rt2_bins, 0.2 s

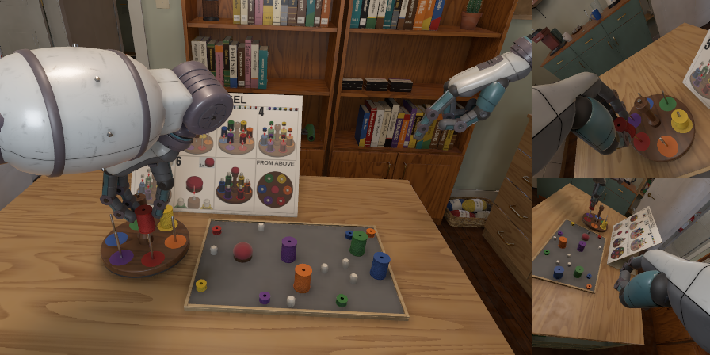R 802 -261 251, 0 0 -100, 39 92 0, 0, tips 44 96 117, 40 136 150, 8 50 80. L 738 364 142, 1 0 -100, -7 -100 0, 23, tips 21 -37 153, 34 -79 154, 9 -81 155. Camera 181 204 530, 86 -10 -50, -10 -99 3

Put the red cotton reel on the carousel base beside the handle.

0 128 128 128 128 128 128 255 128 128 128 128 128 128 128 128 128 128 127 124 128 128 128 238 128 128 128 128 128 128 128 128 128
